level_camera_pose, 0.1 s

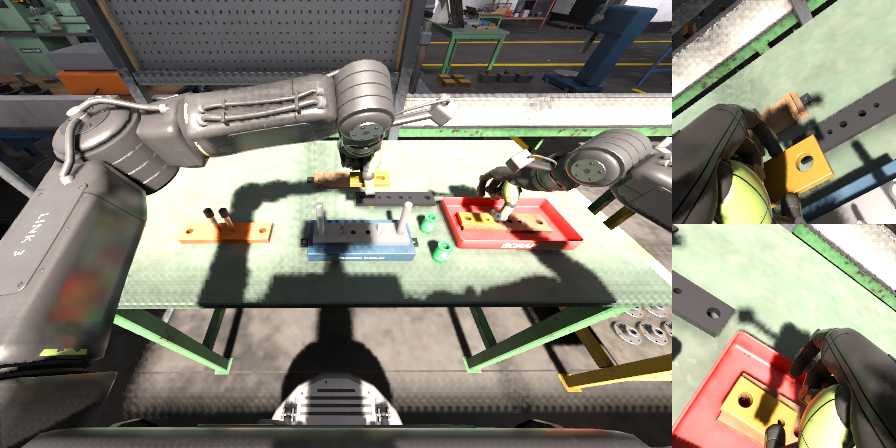R 357 372 391, -10 100 -1, 2 1 100, 31, tips 16 15 107, 16 79 108, 6 44 74, -10 40 66, -22 39 59. L 67 290 379, 11 99 0, 0 0 -100, 22, tips 17 -21 107, 18 -71 108, 6 -45 63, -10 -42 56, -22 -42 51. Base. Head 0 48. Camera 438, 0 74 67, 100 0 0
R589593348490600499502501600031t500500500i500500500m500500500r500500500l500500500 L517572345511599500500500400022t500500500i500500500m500500500r500500500l500500500 B500500500 E500500

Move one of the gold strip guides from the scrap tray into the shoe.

R589593348490600499502501600032 L526572337511599500499500400007t501491497i501509497r500501500l501500500 E500499
